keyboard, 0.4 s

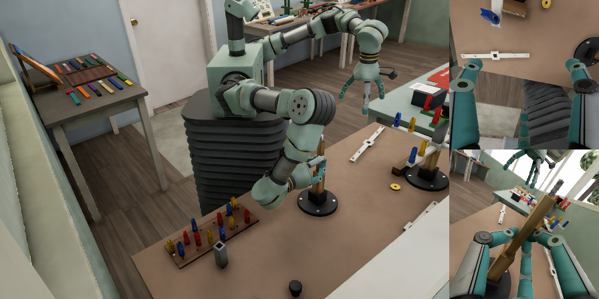R 247 641 852, 79 3 61, 61 -3 -79, 8, tips 0 -18 146, 5 7 144, -5 8 142. L 453 560 1093, 0 100 0, -23 0 -97, 142, tips 0 82 147, 71 -41 147, -71 -41 147. Base. Camera 829, -6 55 83, 99 10 0

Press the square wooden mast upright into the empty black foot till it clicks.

R> s1 z18 thumb 0 1 0 index -1 2 1
